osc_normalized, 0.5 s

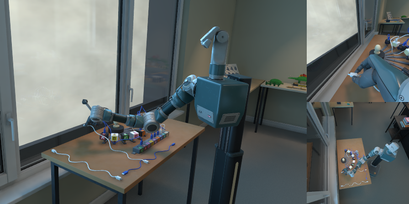R 558 -554 114, 43 -51 -75, -72 -69 5, 1, tips 18 34 125, 17 56 126, 6 45 63, -10 42 56, -22 41 51. Base. Camera 872 1022 714, -42 -87 -26, -91 41 7

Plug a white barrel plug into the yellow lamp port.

[-0.113, 0.115, 0.343, 0.091, 0.117, 0.710, 1.00, 0.000, -0.036, 0.019, -0.009, 0.039, 0.021, 0.000, 0.000, -0.006, -0.006, 0.007, -0.006, -0.002, 0.007, 0.001, 0.000, 0.000, 0.000]
